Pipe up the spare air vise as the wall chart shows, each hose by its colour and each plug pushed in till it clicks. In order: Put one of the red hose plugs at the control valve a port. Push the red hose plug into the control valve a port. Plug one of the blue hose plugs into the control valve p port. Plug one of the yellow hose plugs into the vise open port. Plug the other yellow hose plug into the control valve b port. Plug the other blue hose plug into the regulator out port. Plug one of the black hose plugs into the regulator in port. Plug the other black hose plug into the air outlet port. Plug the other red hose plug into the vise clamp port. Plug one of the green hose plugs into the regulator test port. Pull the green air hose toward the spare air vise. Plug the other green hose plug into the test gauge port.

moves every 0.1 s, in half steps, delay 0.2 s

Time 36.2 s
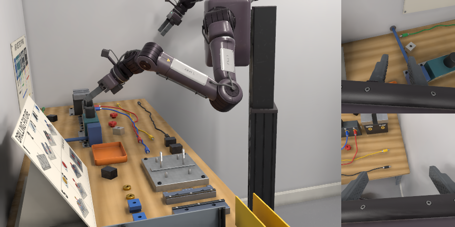C515 R483533778432573499486489598110e607482776 L422575587419558512514499599034e542573570

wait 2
L503500500
hold
L501500501
hold
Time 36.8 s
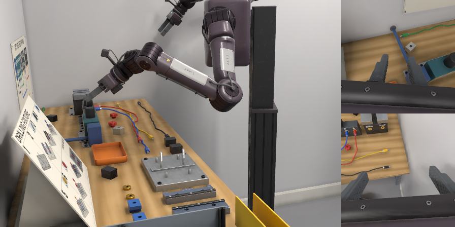C515 R483533778432573499486489598110e607482776 L421575587419558511514500599034e542573570

hold
L503498500
B496501507
B490503522
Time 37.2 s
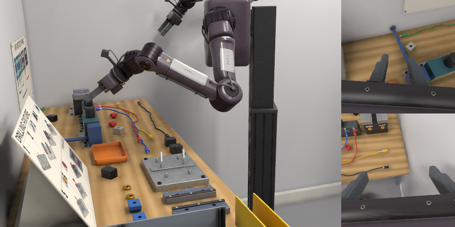C515 R483533778432573499486489598110e607482776 L421575587419558511514500599034e542573570

B482505538
B475507551
B470509561
B468509567
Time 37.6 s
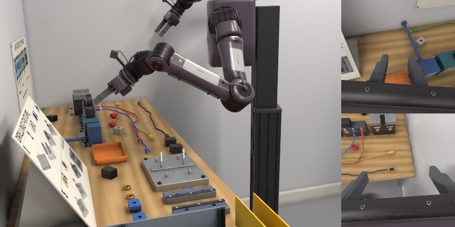C515 R479533769432573493478489597110e605482777 L434575574419558504505500600034e552573567

B468509568
B469508565
B473507558
B478506547
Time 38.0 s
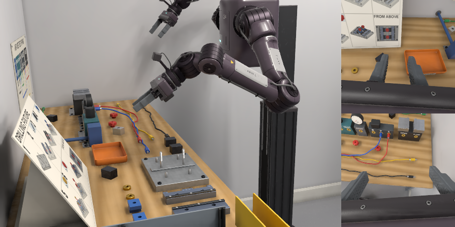C515 R476532743435573480459488590110e596482777 L471575543419558488485499599034e586573561

B485504532
B493502515
hold
hold
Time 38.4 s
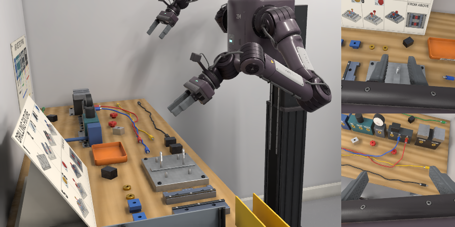C515 R476532728438573472448488585110e590482776 L496575528421557478473499596034e611573561

hold
hold
hold
hold
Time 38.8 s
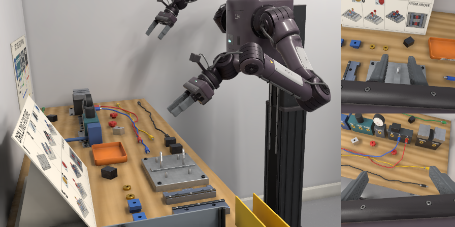C515 R475533728438573472448489585110e589482776 L495575529421558478473500596034e612573561

hold
hold
hold
R472508509500500500460e458514523
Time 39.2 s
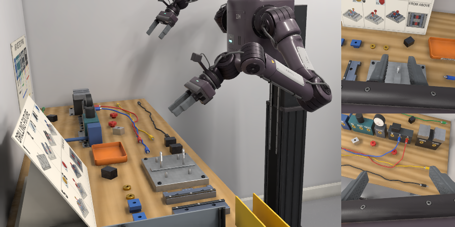C515 R476533728438573472448489585110e590482776 L496575529421558478473500596034e612573561

R442520516500500500460e424518535
R421538521500500500460e411512531
R415554524
R420564522500500500460e413510515
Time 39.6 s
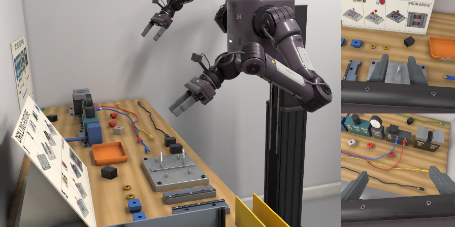C515 R467536730438573471447489584110e581484780 L496575528421558478473500596034e612573561

R425568522499502501460e418518512
R431570522500504503460
R437570522500508503470
R447558521497520503500
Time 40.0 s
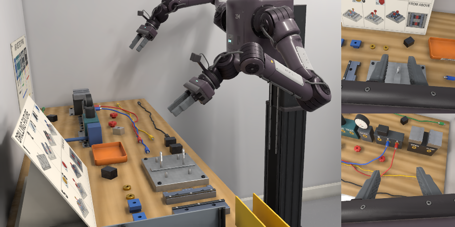C515 R449550734439574471448489585057e562487784 L495575529421558478473500596034e612573561

R459544516497532503500
R469534515497538506500
R473532513497538506500
R476532513497538506500
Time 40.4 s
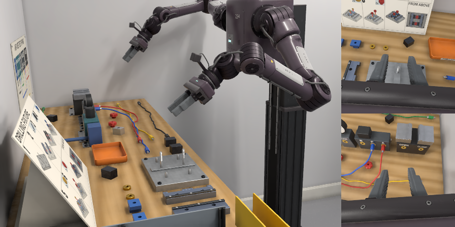C515 R437563738433572481463490592034e550497786 L495575529421558478473500596034e613573561

R475532515497538506500
R476530516497538506500
R479530513499538504500
R482530513499538504500
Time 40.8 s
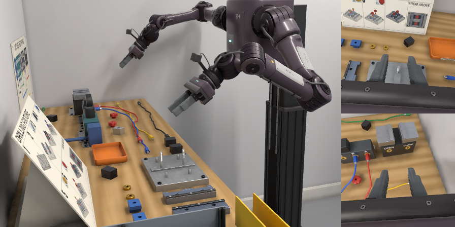C515 R431570742428569499491492599034e543508786 L495575529421558478473500596034e613573561

R482528513497536506500
R483528512499536507500
R486530512500538506500
R486530512500538506500
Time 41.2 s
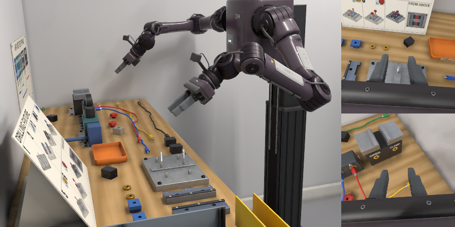C515 R426577745428567518519494598034e535524784 L495575529421558478473500596034e613573561

R486530512500538506500
R487532513501538504500
R489532511501536504500
R490532510502536507500
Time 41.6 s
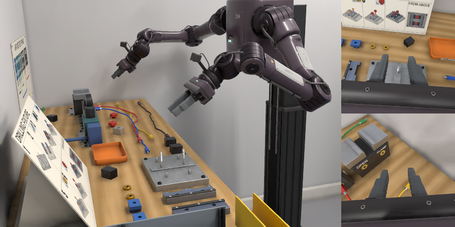C515 R422584747434564539547496588034e527539776 L495575529421558478473500596034e613573561

R492532511502538507500
R493534513503538506500
R495536511503538506500
R499538510503536506500
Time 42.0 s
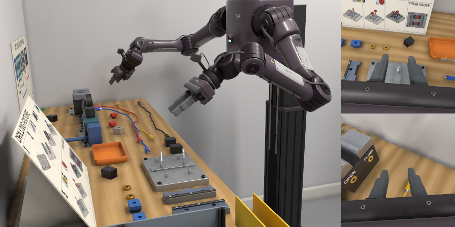C515 R420592750445561557570497571034e520549766 L495575529421558478473500596034e613573561

R500540508503536506500
R506544508503536506500
R513546507503536506500
R524544504503528503500
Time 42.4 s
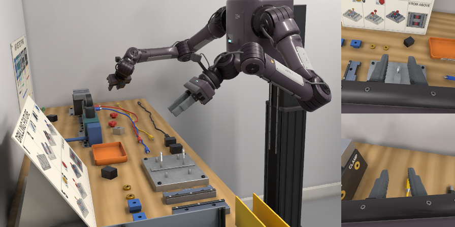C515 R419601752461558571587499549034e514555756 L495575529421558478473500596034e613573561

R530538501501518501500
R523522503501508501500
hold
R503498500500500500500
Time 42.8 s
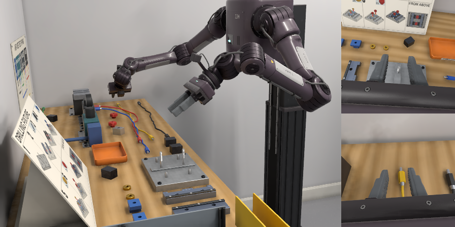C515 R423610752474556578595500532034e512559749 L495575528421558478473500596034e613573561

hold
R501502501
R500526511500498500500
R497550520500494500500
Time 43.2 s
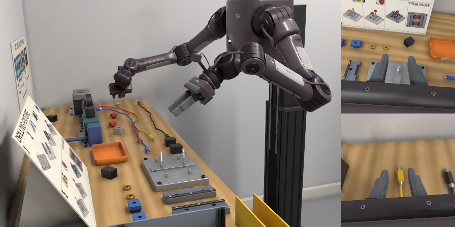C515 R424611752474556579595500532034e512559749 L495575529421558478473500596034e613573561

R496556521
R499546518
R499524510
hold
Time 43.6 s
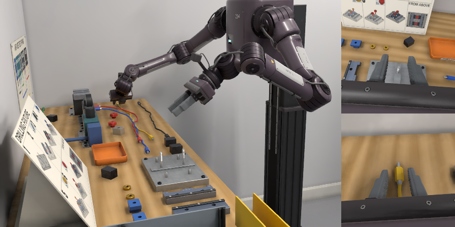C515 R423621756472556578594500534034e511557749 L495575529421558478473500596034e613573561

hold
R503498500497500500466
hold
R504498501500500500500
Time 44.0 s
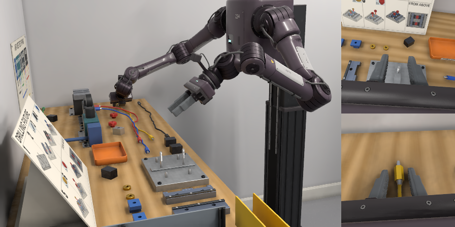C515 R422623757472556578594500534034e510557749 L495575529421558478473500596034e613573561

hold
hold
hold
hold
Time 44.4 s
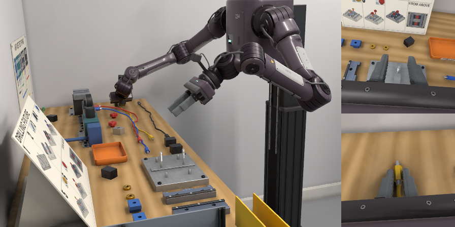C515 R423623757472556578594500534015e511557749 L495575529421558478473500596034e613573561

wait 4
R504496501
hold
R503498500
hold
R501496499500498500500
R499480499500490500500
R497462497500478500500
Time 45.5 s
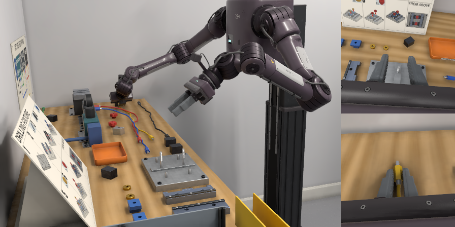C515 R423623757472556578594500534015e511557749 L495575529421558478473500596034e613573561

R494458494500470500500
R491464492500464500500
R489470489499462501500
R488474486499462501500
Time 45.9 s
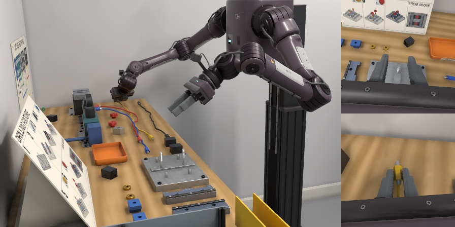C515 R421616756458556572586500550015e514554756 L495575529421558478473500596034e613573561

R488476483500462500500
R487476482500462500500
R488478480500462500500
R488480480500462500500
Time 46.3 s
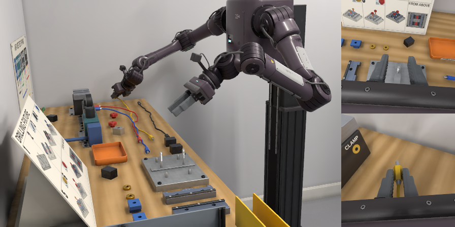C515 R418610752439556557568500573015e516543766 L495575529421558478473500596034e613573561

R486482478500462500500
R485484475499462501500
R485486475499462501500
R485490475500462500500
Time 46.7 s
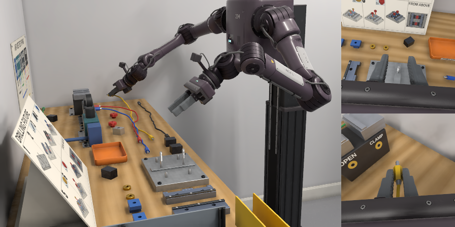C515 R415607747426556537545500589015e520535773 L495575529421558478473500596034e613573561

R484492473500462500500
R483496472499462501500
R484502473499462501500
R484506473500462500500
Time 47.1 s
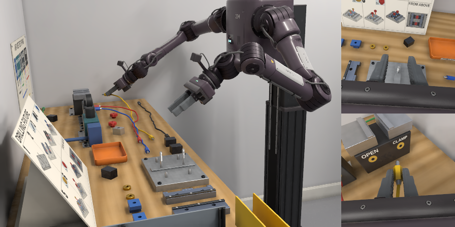C515 R411605741419556514518500598015e523531776 L495575529421558478473500596034e613573561

R484510473500462500500
R484516476500462500500
R484524482500468500500
R487528485499476501500
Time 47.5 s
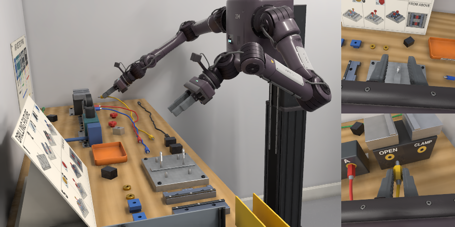C515 R407607736418556491489500599015e523531776 L495575529421558478473500596034e613573561

R493518490499488501500
hold
hold
hold
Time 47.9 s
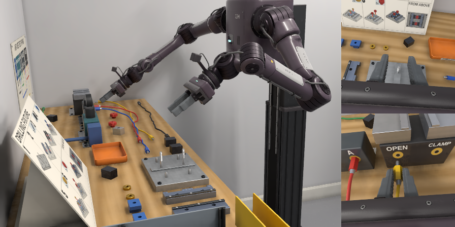C515 R404612733420556478474501597015e521534774 L495575529421558478473500596034e613573561

hold
hold
R490500499503500497500
R480502497501498496500
R474500495
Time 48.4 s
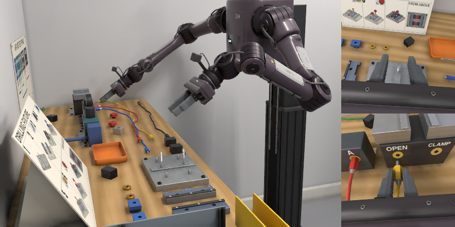C515 R404612733420556479475501597015e521534774 L495575529421558478473500596034e613573561

R477500495501500499500
R477496492
R476496493
R469496492
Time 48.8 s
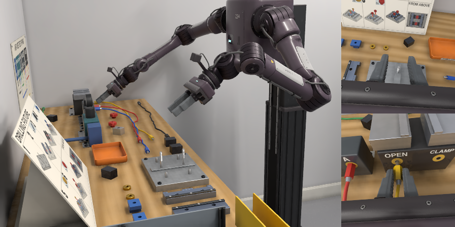C515 R399613732421558478474500597016e517536770 L495575529421558478473500596034e613573561

R466496492
R466494492
R472494495499502504500
R489494500
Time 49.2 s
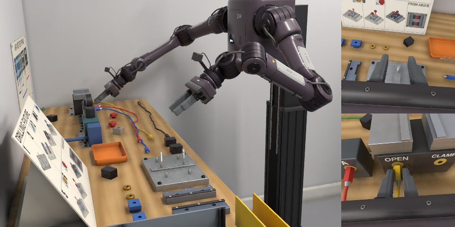C515 R397613732423560479474500596016e514537767 L496575529421557478473500596034e612573561

R506494503
R509494503
R507494498499500504500
R506494500499500504500
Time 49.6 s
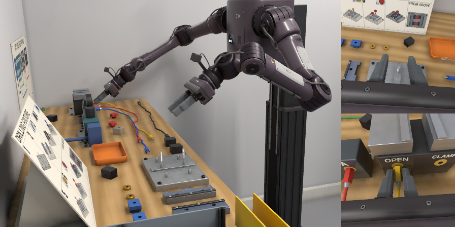C515 R397613731422560479474500597015e515536768 L495575528421558478473500596034e612573561

hold
hold
R517496503501500493500
R524496504503500489500
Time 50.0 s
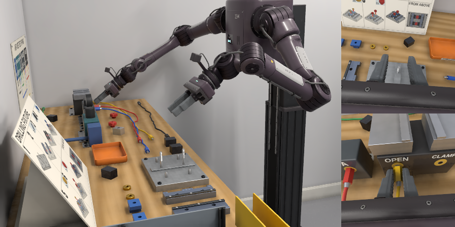C515 R397613731422558479474500597015e515536769 L495575529421558478473500596034e613573561

R514498503503500491500
R496498499
R479498493
R472500492
